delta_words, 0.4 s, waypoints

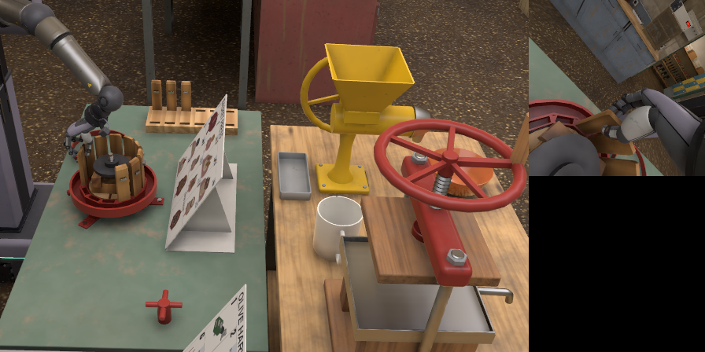R -456 1051 1453, 1 100 1, -100 1 1, 22, tips 12 22 105, 20 57 106, 5 56 105, -8 34 55. Base. Camera 1225, 4 60 80, 100 -6 0

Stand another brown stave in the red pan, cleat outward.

R right 2 up 84 away 9 close 1t500500500i500500500m500499500r500500500 B500500500
